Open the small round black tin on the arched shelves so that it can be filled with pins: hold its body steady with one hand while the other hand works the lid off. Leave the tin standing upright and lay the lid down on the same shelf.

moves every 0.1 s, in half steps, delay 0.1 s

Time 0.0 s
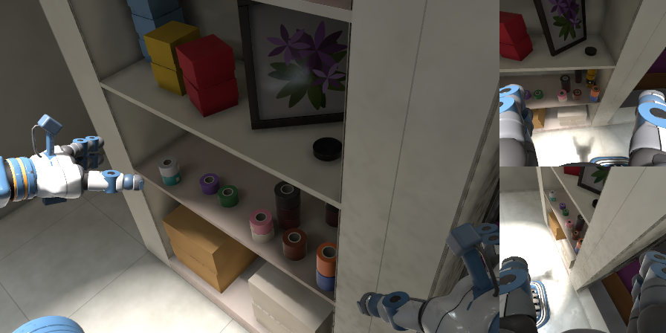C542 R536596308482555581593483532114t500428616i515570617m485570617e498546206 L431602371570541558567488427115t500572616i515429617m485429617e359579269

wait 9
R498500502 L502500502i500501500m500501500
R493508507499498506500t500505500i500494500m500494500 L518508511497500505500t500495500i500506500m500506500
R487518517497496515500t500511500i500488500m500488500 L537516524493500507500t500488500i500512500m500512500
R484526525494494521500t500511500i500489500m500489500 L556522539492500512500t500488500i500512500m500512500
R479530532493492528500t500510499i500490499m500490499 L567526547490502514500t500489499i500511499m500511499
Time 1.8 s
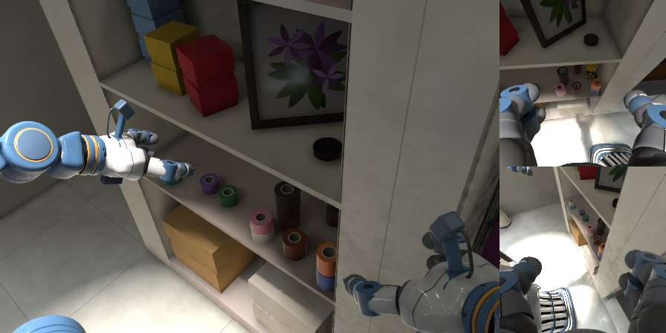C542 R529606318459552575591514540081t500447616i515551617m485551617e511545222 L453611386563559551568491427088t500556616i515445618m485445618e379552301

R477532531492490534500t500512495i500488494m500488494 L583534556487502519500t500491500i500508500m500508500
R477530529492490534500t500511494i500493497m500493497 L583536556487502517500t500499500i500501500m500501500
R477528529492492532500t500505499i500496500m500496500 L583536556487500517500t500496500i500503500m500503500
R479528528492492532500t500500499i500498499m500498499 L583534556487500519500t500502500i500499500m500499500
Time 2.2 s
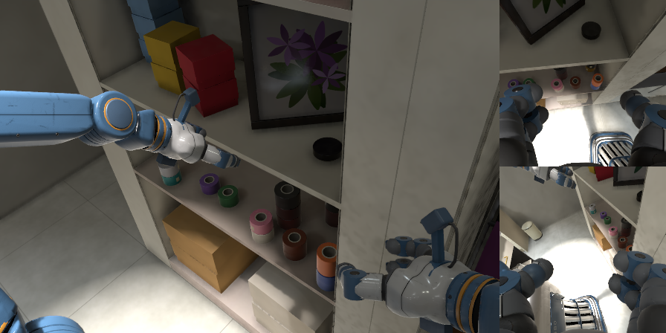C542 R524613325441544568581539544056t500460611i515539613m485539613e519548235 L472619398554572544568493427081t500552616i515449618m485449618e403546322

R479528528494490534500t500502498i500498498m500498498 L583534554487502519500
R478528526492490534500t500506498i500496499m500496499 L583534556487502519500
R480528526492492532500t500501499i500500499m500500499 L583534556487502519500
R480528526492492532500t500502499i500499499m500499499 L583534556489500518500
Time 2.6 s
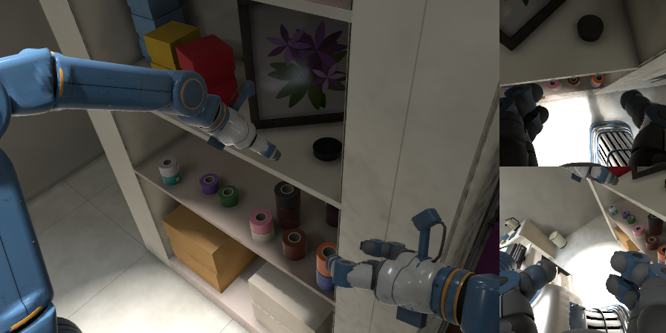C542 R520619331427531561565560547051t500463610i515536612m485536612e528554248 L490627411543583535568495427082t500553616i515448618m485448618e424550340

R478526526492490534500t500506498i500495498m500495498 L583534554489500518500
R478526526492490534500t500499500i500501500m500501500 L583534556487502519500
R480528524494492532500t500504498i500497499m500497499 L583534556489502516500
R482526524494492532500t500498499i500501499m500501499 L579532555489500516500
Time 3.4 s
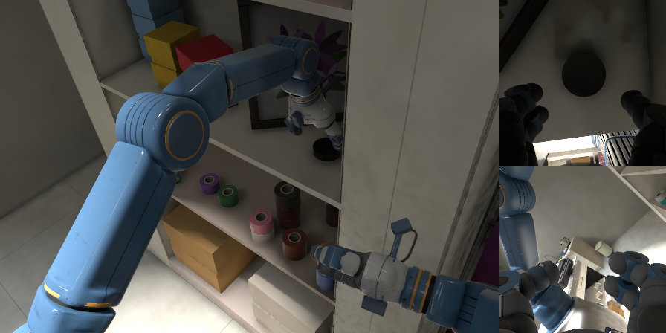C542 R512631342412497548521587544048t500464608i515535610m485535610e541575269 L523641432521596519567500426083t500553616i515448618m485448618e465588362

R488512510497496517500 L518502511498500502500
R491510508498498513500
hold
R496500501
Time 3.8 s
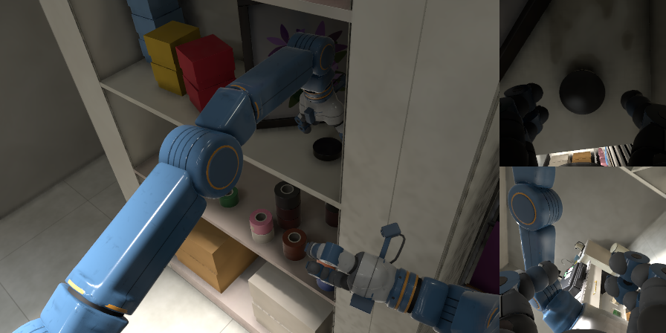C542 R510634345412488546509590542049t500464608i515535610m485535610e543580273 L526642434519597517567500426083t500553616i515448618m485448618e469597363

R498500500500500500500
hold
L500500500i500501500m500501500
R500498498 L500514500t500497500i500504500m500504500
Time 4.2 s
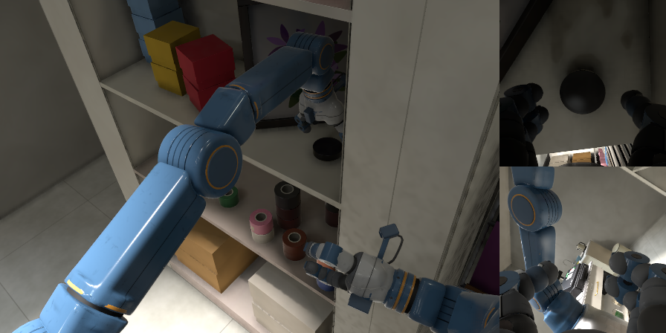C542 R509634345412488546509590542049t500463608i515535610m485535610e543580273 L526642434519597517567500426083t500553616i515448618m485448618e469597363

L500532500
L500540500500498500500i500504500m500504500
L500540500t500496500i500504500m500504500
L500530500i500504500m500504500
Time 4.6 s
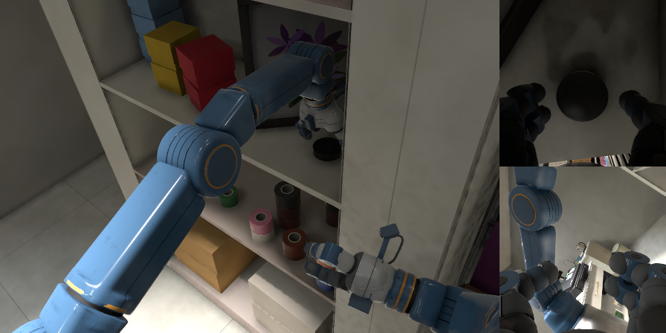C542 R509634345412488546509590542049t500463608i515535610m485535610e543580273 L526649434519597517568500427077t500551616i515452618m485452618e469597364

L500518500t500496500i500505500m500505500
L500508498t500496500
Lt500496500i500505500m500505500
Lt500496500i500505500m500505500
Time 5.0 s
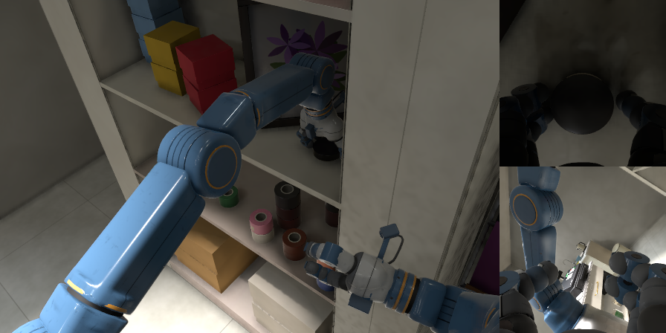C542 R509634345412488546509590542049t500463608i515535610m485535610e543580273 L526652434519597518568500427068t500547616i515456618m485455618e469597364

Lt500496500i500505500m500505500
Lt500495500i500505500m500505500
Lt500500499i500500499m500505500
Lt500498499i500502499m500502499
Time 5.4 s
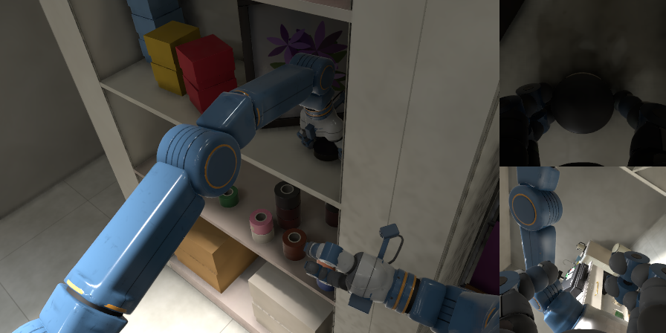C542 R509634345412488546509590542049t500463608i515535610m485535610e543580273 L526652434519597518568500427062t500544616i515460618m485459618e469597364

Lt500490498i500509498m500508498
Lt500482496i500515497m500513497
R496504503499498504500 L498490500t500479494i500517496m500516496
R490510510498496511500 L498472498502500498500
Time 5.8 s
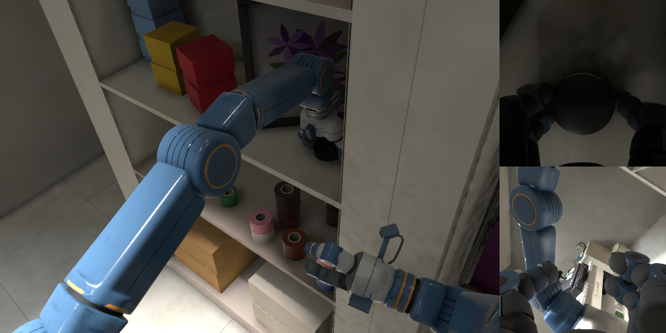C542 R509634345412487545508591541049t500463608i515535610m485535610e543581274 L526652434519597517568500427059t500542616i516461617m485460617e469597364

R485516517495496517500 L490460490499504494500t500480494i499517496m500517496
R482522522494494523500 L473458474498510490500
R478528524493492528500 L456466459497516486500m502517496
R474530527492492532500 L445480443494522481500
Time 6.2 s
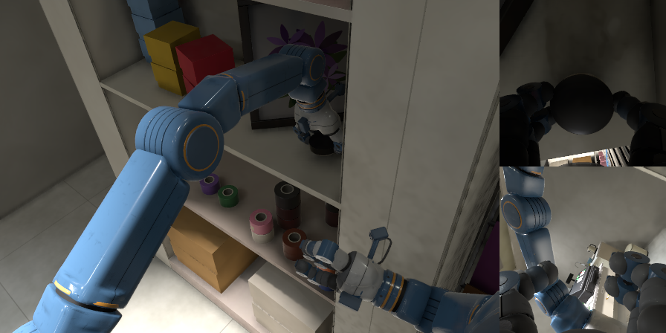C542 R505639350413474542491592538049t500463608i515535610m485535610e544592280 L521644429526595515562495422058t500541615i516461617m484461617e459581361

R475532531492492534500e496574545 L437492434494526479500
R475532531492490534500 L435498433494528477500
R473532531492490534500 L437498434494528477500
R475532529490492534500 L438498436494526477500i497517496m503517496
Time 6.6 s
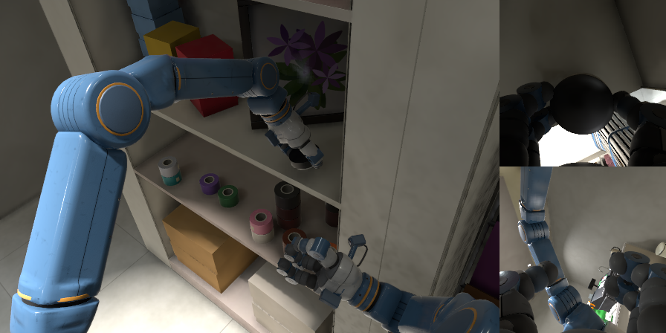C542 R500646357419455538465589530049t500463608i515535610m485535610e543608290 L508643416544589505544483412058t500541615i516461617m484461617e437566358

R475532529490492534500 L439498436492526477500
R475532529492492534500 L438498436492528477500
R473532531492492534500e481588520 L438498436494528477500e458492495
R475530531492490534500e478590514 L438498436494528477500e441486480
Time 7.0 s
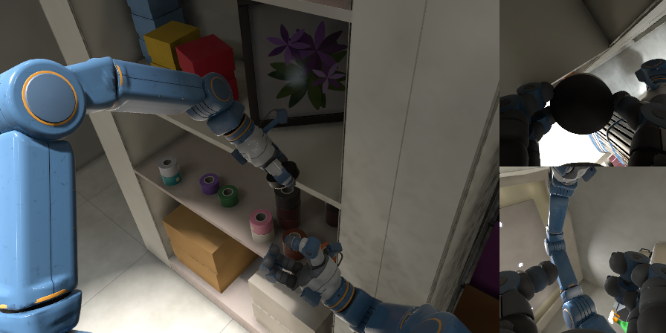C542 R494653363431438536441578521049t500463608i515535610m485535610e539627296 L494643402559580490522473406058t500541615i516461617m484461617e421561354

R475530531492490534500 L439498434494526477500e438492483
R470528534490492534500 L435500435494526477500
R464516535491492530500 L440498440494526479500i496517495m504517496
R463494533494494521500 L450498448495522483500
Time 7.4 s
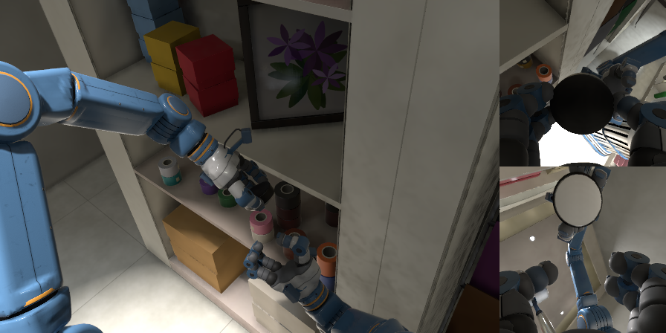C542 R488659371445424536422562512049t500463608i515535610m485535610e530643300 L481642388568569476498468405058t500541615i516461617m484461617e410558349

R467480528496498513500 L462498458493518485500
R473476519497500507500 L472498471496512489500
R484480511 L483500483497508494500
R492488503500500500500 L492500491
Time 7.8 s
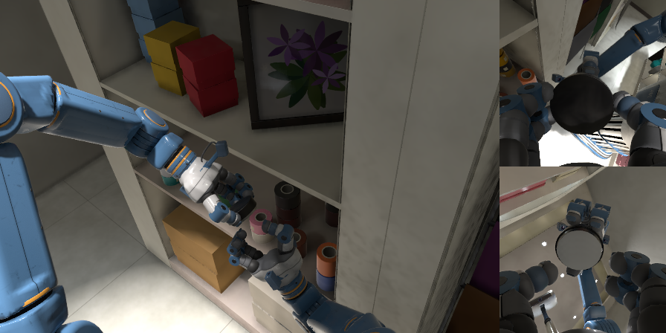C542 R482654376450421537418557510049t500463608i515535610m485535610e526643302 L475642381571563467487466407058t500541615i516461617m484461617e407558348

hold
R500500500
hold
R496494503
R491480508498502502500
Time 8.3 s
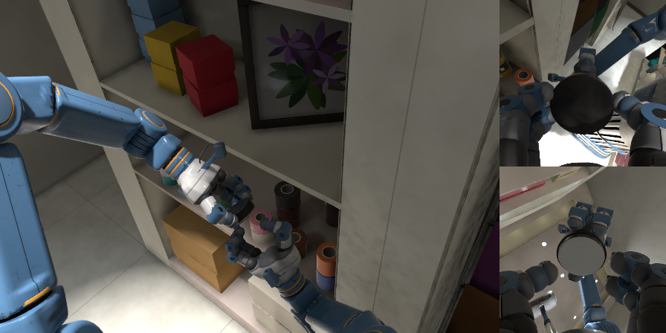C542 R482654376450421536418557510049t500463608i515535610m485535610e526643303 L475642381570563466486466407058t500541615i516461617m484461617e407558348

R488474510496504503500 Lt500481495i495517495m505517495
R487480508
R491486504
R494492503
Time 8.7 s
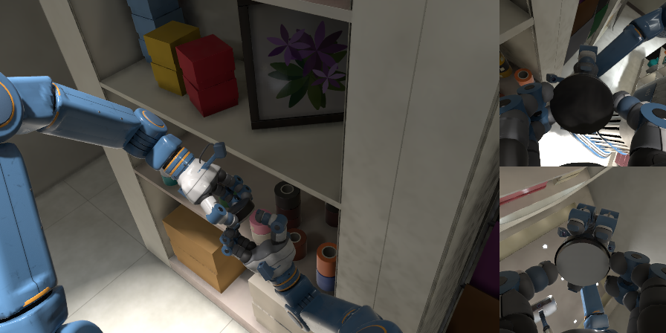C542 R480650378452421538418556511049t500463608i515535610m485535610e527640303 L475642381570563466486466407058t500541615i516461617m485461617e407558348

R498496502
R498498500
hold
hold
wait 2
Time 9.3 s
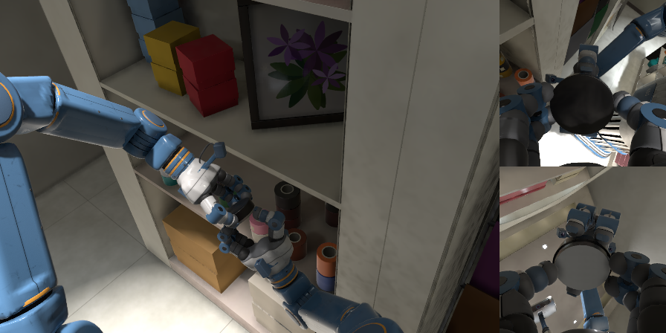C542 R479649378452421539418556511049t500463608i515535610m485535610e526640303 L475642381570563466486466407058t500541615i516461617m485461617e407558348

hold
R498496498
Li494517495m506517495
R500498500500500502500
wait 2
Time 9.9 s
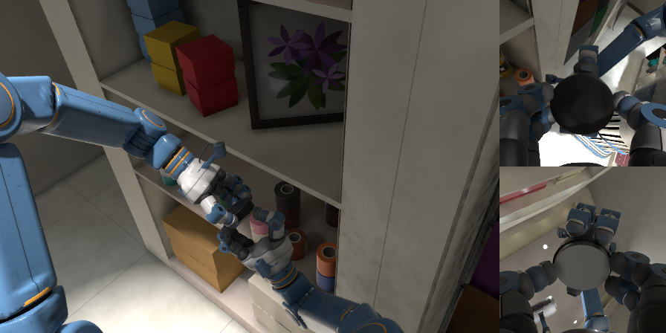C542 R479649378452421539417555511049t500463608i515535610m485535610e526640303 L475642381570563466486466407058t500541615i516461617m485461617e407558348

Ri500496500m500496500
Ri500495500m500495500
Ri500497500
Rt500504499m500499499
Rt500509497i500495498m500495498
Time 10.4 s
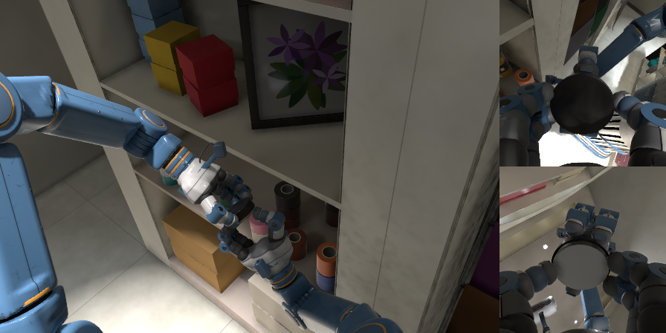C542 R479649378452421539417555510047t500463608i515533610m485533610e526640303 L475642381570563466486466407058t500541615i516461617m485461617e407558348

Rt500514494i500490496m500491496
Rt500513494m500490496
Rt500514493i500488495m500488495
hold
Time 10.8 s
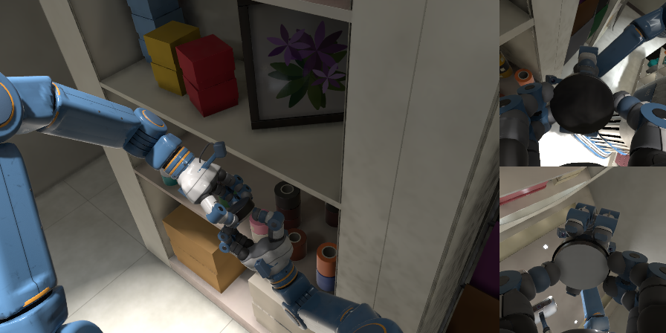C542 R479649378452421539417555510044t500466607i516533610m484533610e526640303 L475642381570562466486466407058t500541615i516462617m485461617e407558348

hold
hold
L500500498500500500500i493517495m506517495
hold
Ri498487494m503488495
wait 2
L500500498500500502500
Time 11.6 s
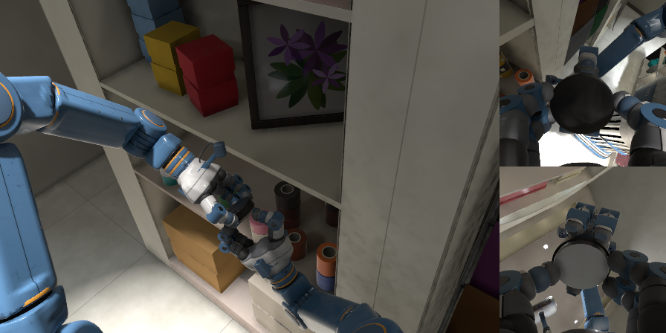C542 R479649378452421538417555510044t500466607i516533610m483533610e526640303 L475642381571562466486466407058t500541615i516462617m485461617e407558348

L500498500501502506500
L500498500503502508500
L500496500504502509500
Ri497487494m504488495 L500496500502502510500
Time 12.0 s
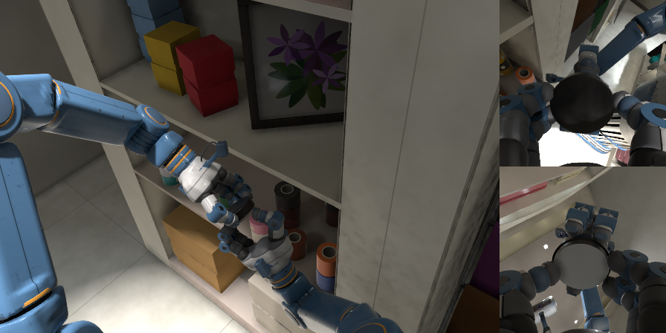C542 R479649378452421538417555511044t500466607i517533610m483533610e526640304 L475642381567566467486467407058t500541615i516462617m485461617e408557347

L500494500504502509500
L500494500503502508500
L498494500503502508500
L498494502504504509500i492517495
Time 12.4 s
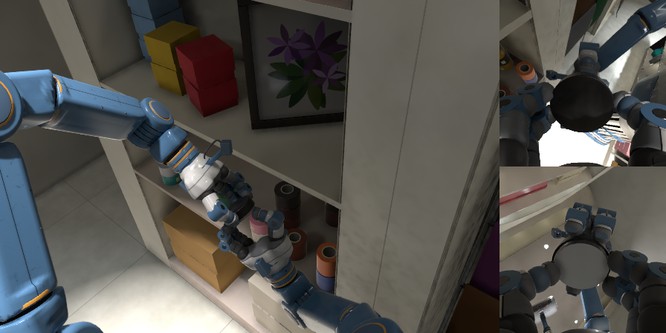C542 R479648378453421538417555511044t500466607i517533610m484533610e526640304 L475641381562571467487468406058t500541615i516462617m485461617e409556346

L498494500502504510500
Ri496488494 L500496500
L500498500500500502500
hold
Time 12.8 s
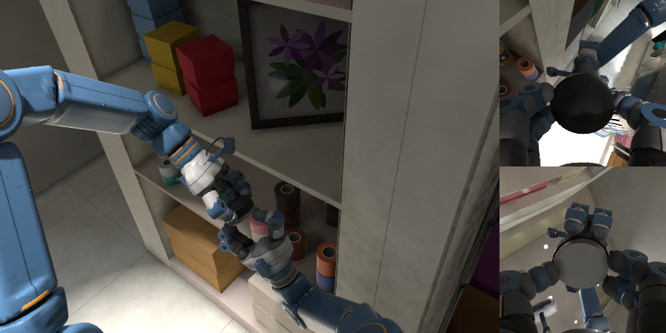C542 R479649378452421538417555511044t500466607i517533610m484533610e526640304 L475640382558574467487468406058t500541615i515462617m485461617e410556346

hold
L498496500
L496494501500500498500
Ri495488494 L492492503
L491490506499498496500
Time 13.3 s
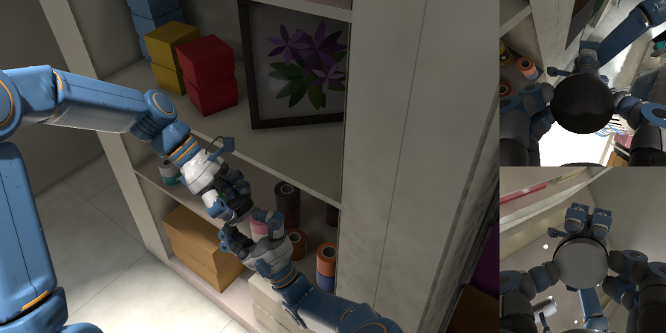C542 R479649378452421538417555511044t500466607i517533610m484533610e526640303 L474639382559573467487468406058t500541615i515462617m485461617e409556345

L489486506
L487484508
L486478515
L486474525500498502500
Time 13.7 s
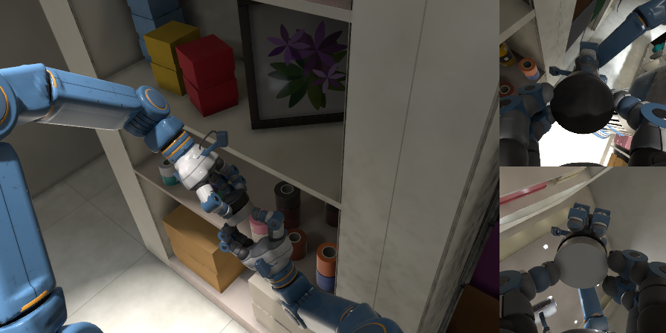C542 R479649378452421538417555511044t500466607i517533610m484533610e526640304 L472636384560573467487468406058t500541615i515462617m485461617e408555344

L498482545504492509500
Ri494488494m504488494 L516496564508488519500
L532510577511484524500
L544518584511482528500
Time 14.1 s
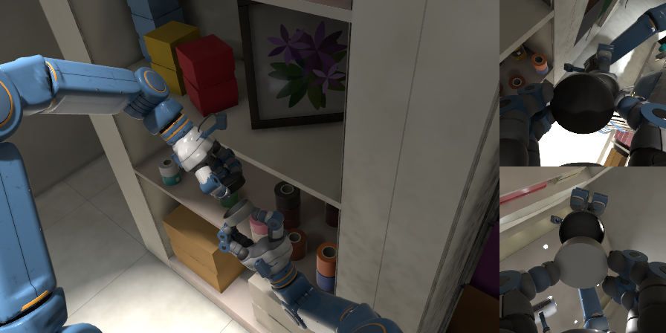C542 R479649378452421539417555511044t500466607i517533610m484533610e526640304 L473634395555579474496471404058t500541615i515462617m485461617e412558349

L546522585511480528500
L546522585513480528500
L546522585514480530500
L546522585514480530500
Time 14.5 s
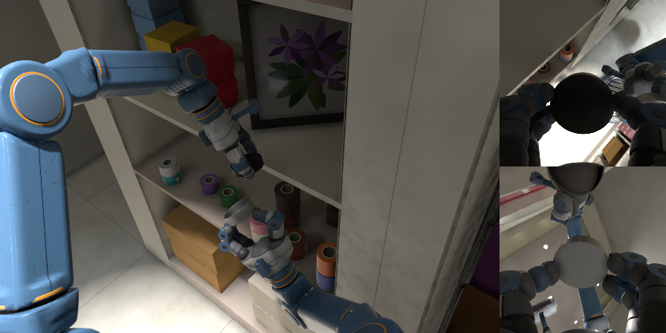C542 R479649378452421539417555511044t500466608i514533610m486533610e526640303 L483638414539591488515480403058t500541615i515462617m485461617e425566359

L546524585513480528500
L544524585513482528500
L541528580511482526500
L537534568511484524500
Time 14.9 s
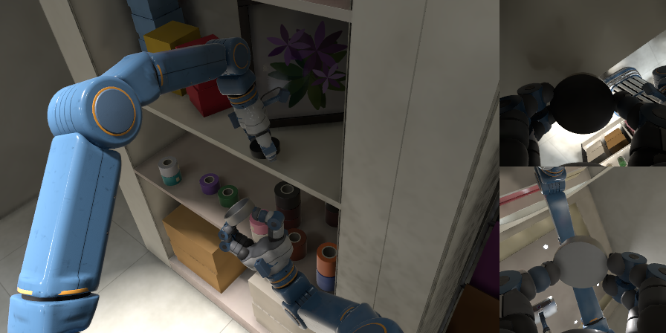C542 R479649378452421539417555511044t500466608i514533610m486533610e526640303 L493643432520598500531494405058t500541615i515462617m485461617e444581368

Ri498487495m501488495 L525540546507490517500
L513540524505494507500
L504530509
L500516500
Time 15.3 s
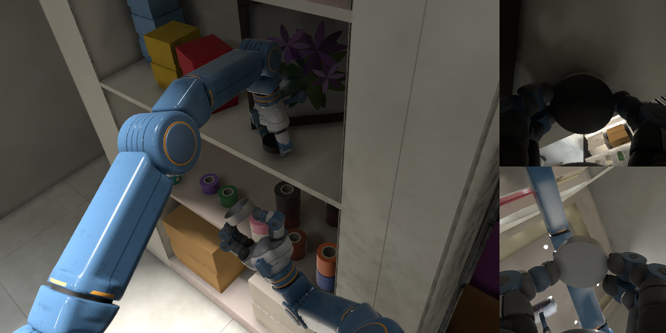C542 R479649378452421539417555511044t500466608i514533610m486533610e526640303 L498652441510599506538501408058t500541615i515462617m485461617e454594371

L500508498
hold
L498500500500500502500
hold
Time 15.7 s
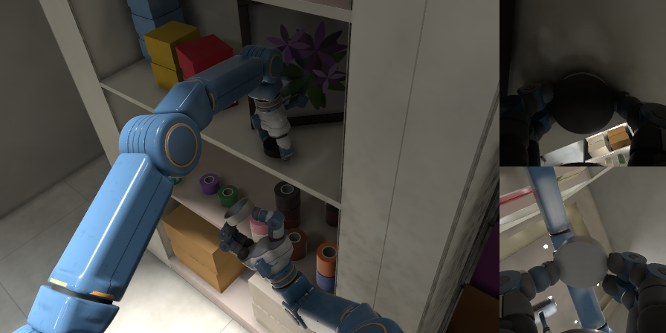C542 R479649378452421538417555511044t500466608i514533610m486533610e526640303 L498653441510599506538502408058t500541615i515462617m485461617e454594371

Ri499487494m500488495
Lt500485497i497514497m502513497
Lt500495499i498505499m502505499
Lt500501500i500499500m500499500
Lt500501500
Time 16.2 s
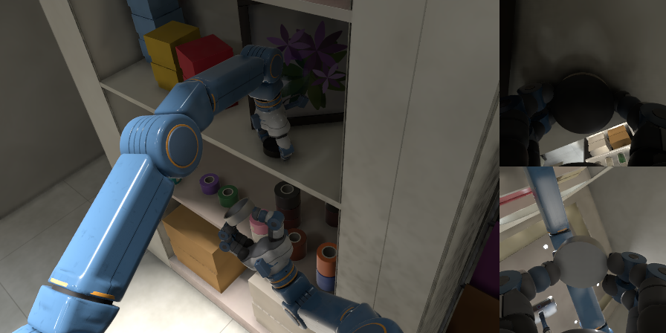C542 R479649378452421539417555511044t500466608i514533610m486533610e526640303 L497653441509599506538502408059t500543616i516461617m484461617e454594371

Lt500501500i500498500m501498500
Ri500487494m499489495 Lt500502500i499498500m501498500
Lt500505500i499493500m501494500
Lt500508500i499491500m501492500
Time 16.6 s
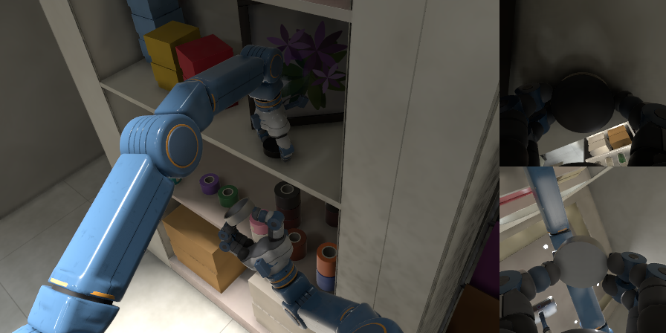C542 R479649378452421539417555511044t500466608i514533610m486533610e526640303 L497653441509599506538502408064t500545616i516459617m485458617e454594371

Lt500506500i500493500m500494500
Lt500502500i500496500
L500494498i500499500
L499476496500500498500
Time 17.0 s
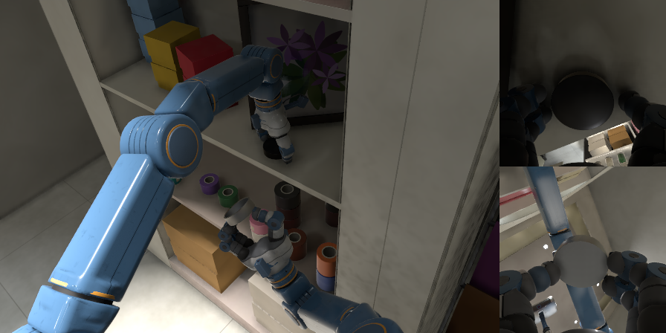C542 R479649378452421539417555511044t500466608i515533610m484532610e526640303 L497653441509599506538502408076t500550616i515452617m485452617e454594371

L497456492499502496500
L485446474496506489500
L471448452492510481500
L460458434491514475500
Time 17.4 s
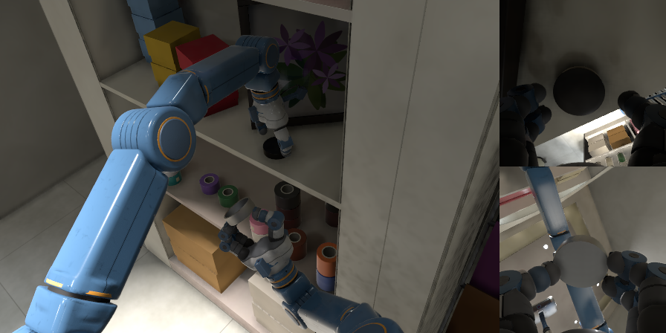C542 R480649378452421539417555511044t500466608i515533610m485532610e526640304 L496644437515599504536498407075t500550616i515452617m485452617e446582368

L455470423491516471500
L455478421490516469500
L457480422490516467500
L458480424488516468500
